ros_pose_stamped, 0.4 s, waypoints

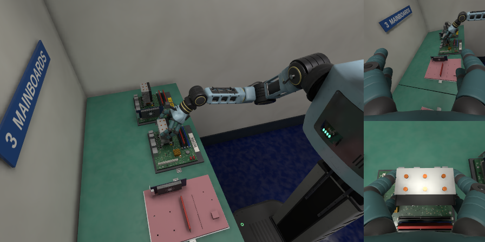R 523 -436 104, 71 -1 -70, -1 -100 0, 75, tips 19 -44 131, 19 46 131, -19 46 131, -19 -45 131. L 426 223 417, 38 -91 -18, -88 -30 -36, 112, tips 19 66 131, 19 -66 131, -19 -66 131, -19 66 131. Base. Camera 611 205 813, -18 -67 -72, -96 27 -1
right_pose: {position: {x: 0.5226, y: -0.4361, z: 0.1045}, orientation: {x: 0.922, y: -0.004, z: 0.387, w: 0.002}}
right_gripper: {position: 0.0746}
right_thumb: {thumb_x: 0.0188, thumb_y: -0.0444, thumb_z: 0.1307}
right_index: {index_x: 0.0186, index_y: 0.0464, index_z: 0.1312}
right_middle: {middle_x: -0.0186, middle_y: 0.0464, middle_z: 0.1314}
right_ring: {ring_x: -0.0186, ring_y: -0.0445, ring_z: 0.1314}
left_pose: {position: {x: 0.4260, y: 0.2230, z: 0.4169}, orientation: {x: 0.551, y: -0.536, z: 0.589, w: 0.249}}
left_gripper: {position: 0.1117}
left_thumb: {thumb_x: 0.0186, thumb_y: 0.0661, thumb_z: 0.1310}
left_index: {index_x: 0.0186, index_y: -0.0661, index_z: 0.1310}
left_middle: {middle_x: -0.0186, middle_y: -0.0662, middle_z: 0.1310}
left_ring: {ring_x: -0.0186, ring_y: 0.0661, ring_z: 0.1310}
base: {forward: 0.0000, left: 0.0000, turn_left: 0.000}

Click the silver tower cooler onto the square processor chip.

right_pose: {position: {x: 0.5217, y: -0.4357, z: 0.1171}, orientation: {x: 0.921, y: 0.000, z: 0.390, w: 0.001}}
right_gripper: {position: 0.0796}
right_thumb: {thumb_x: 0.0184, thumb_y: -0.0481, thumb_z: 0.1306}
right_index: {index_x: 0.0186, index_y: 0.0498, index_z: 0.1312}
right_middle: {middle_x: -0.0186, middle_y: 0.0499, middle_z: 0.1314}
right_ring: {ring_x: -0.0186, ring_y: -0.0482, ring_z: 0.1315}
left_pose: {position: {x: 0.4246, y: 0.2234, z: 0.4175}, orientation: {x: 0.551, y: -0.536, z: 0.589, w: 0.249}}
base: {forward: 0.0000, left: -0.0004, turn_left: 0.000}
